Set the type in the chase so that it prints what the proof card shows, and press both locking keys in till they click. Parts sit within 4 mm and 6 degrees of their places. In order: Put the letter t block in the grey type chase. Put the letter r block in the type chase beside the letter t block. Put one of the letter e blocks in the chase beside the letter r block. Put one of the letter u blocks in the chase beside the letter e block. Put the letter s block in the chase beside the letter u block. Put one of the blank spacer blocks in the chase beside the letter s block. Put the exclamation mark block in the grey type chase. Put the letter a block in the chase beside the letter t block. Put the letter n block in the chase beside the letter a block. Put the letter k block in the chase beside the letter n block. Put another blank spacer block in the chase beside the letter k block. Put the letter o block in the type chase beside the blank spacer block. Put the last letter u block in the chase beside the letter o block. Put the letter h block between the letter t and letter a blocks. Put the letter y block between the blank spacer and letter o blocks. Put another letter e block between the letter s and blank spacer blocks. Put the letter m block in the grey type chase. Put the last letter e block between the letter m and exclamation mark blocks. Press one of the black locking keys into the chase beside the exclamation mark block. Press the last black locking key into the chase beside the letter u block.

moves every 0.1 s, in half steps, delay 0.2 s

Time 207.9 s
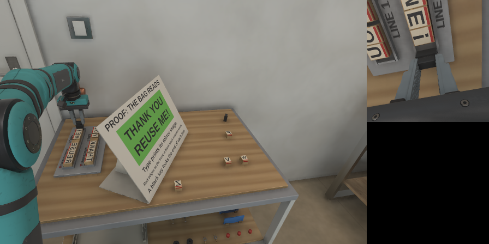C534 R388643449500600500402500479023

R505504485
R502506490
R501510496
R500512498
R502512498
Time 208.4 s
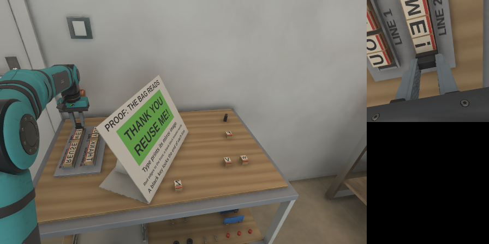C534 R389644446500600500402500479023

R502510498
hold
hold
hold
R500504498
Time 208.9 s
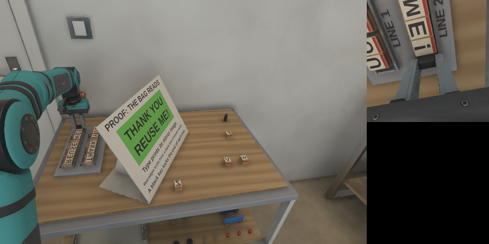C534 R389647446500600500402500479023

R500510498
R500514498
R500518498
R500520498
hold
hold
R500522498
R500524498
hold
R500526498
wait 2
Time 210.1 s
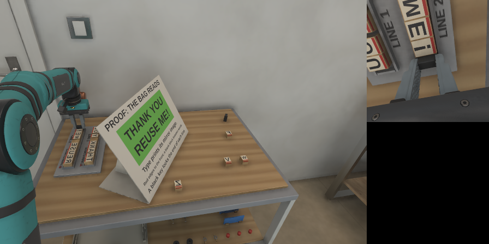C534 R389647446500600500402500479023

R500530498
R500532498
hold
hold
R500516498
R500502498
R500496498
R500492498
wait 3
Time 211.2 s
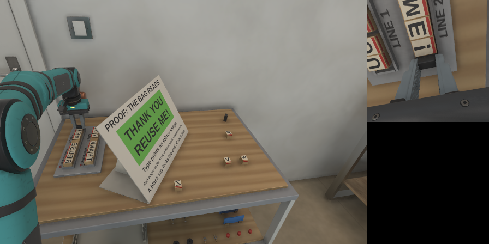C534 R389647446500600499402500479023

R500494498500500500514
hold
hold
R502498498
R502492498
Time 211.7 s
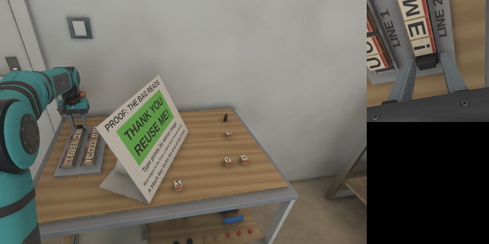C534 R389647446500600500402500479037

R508466502500504500500
R521438508502512500500
R558430524504534499500
R598440543507556497500
R631462559509576497500
R648476567508586495500
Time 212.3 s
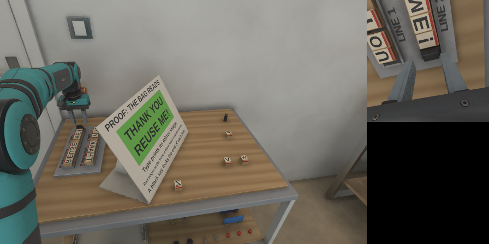C534 R392640447500600501401500485037

R652482569508588494500
R654484570509590493500
R655486571508588492500
R659486571507586491500
R663486574504582491500
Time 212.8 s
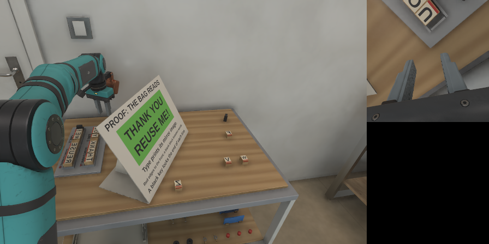C534 R418635460504600504408502538037

R667486574503578490500
R671486574503570492500
R673484573504562493500
R677486569504552495500
R680488562505544496500
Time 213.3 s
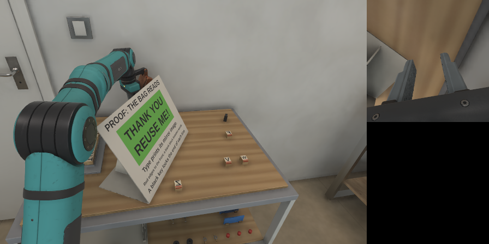C534 R449632474512599503441505581037

R685492552504534497500
R688496539505526498500
R690502523505518498500
R690508512507512498500
R689512501507506498500
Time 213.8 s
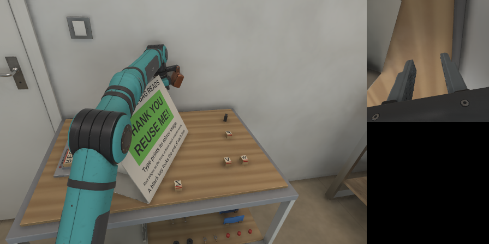C534 R484631486514599501468504595037

R689518496507504498500
R689520494
R689522493
R688524497503502497500
R683526497
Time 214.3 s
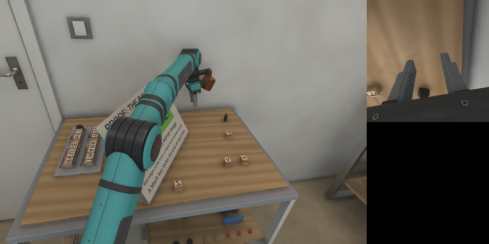C534 R521634488515599504473500596037

R662530499501502496500
R632530501499502496500
R583524500
R542512499
hold
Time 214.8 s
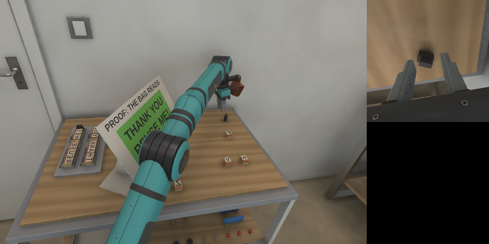C534 R555639488516599505474499597037

hold
hold
hold
hold
hold
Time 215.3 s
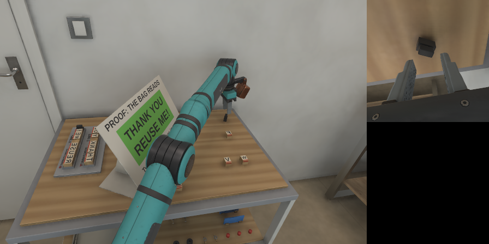C534 R561641488517598504474500597037

R497496497
R495496497
hold
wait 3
R501500498500488500500
R504506499500476500500
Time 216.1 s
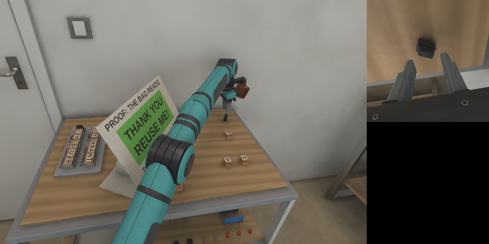C534 R561641488517598504474500597037

R504516499500474500500
R503526499
R499532497
R499530497
R499522497
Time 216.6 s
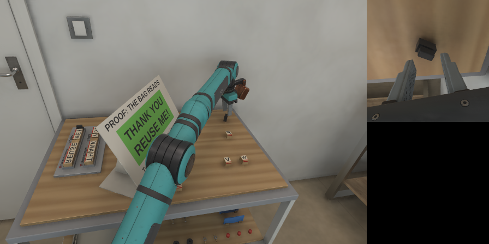C534 R561644488516598506463500593037

R499514497
hold
hold
hold
hold
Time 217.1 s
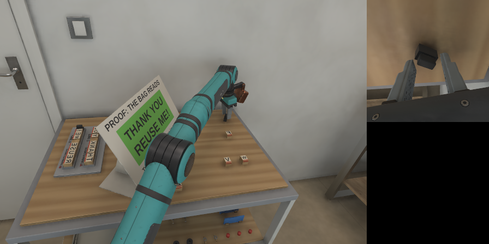C534 R561649488516598506463500593037

R498496499500500500477
hold
hold
hold
R497476497
R497438497
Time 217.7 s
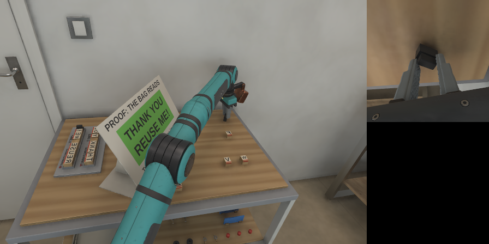C534 R561649488516598506463500593025

R475402497503498499500
R436382498503494499500
R390382499503490499500
R356390499503486497500
R340402499505484498500
